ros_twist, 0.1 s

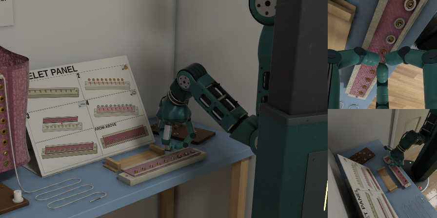R 322 147 804, 1 0 -100, -96 -29 -1, 10, tips 0 -14 137, 12 7 137, -11 6 136. Base. Camera -1028 729 1391, 88 -36 -30, -37 -93 3

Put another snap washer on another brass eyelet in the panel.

twist: {linear: {x: -0.006, y: 0.000, z: -0.026}, angular: {x: 0.02, y: -0.01, z: 0.01}}
gripper: {position: 0.000}
thumb: {thumb_x: 0.000, thumb_y: -0.010, thumb_z: 0.010}
index: {index_x: 0.015, index_y: 0.005, index_z: 0.007}
middle: {middle_x: -0.010, middle_y: 0.005, middle_z: 0.009}
cmd_vel: {linear: {x: 0.000, y: 0.000}, angular: {z: 0.00}}
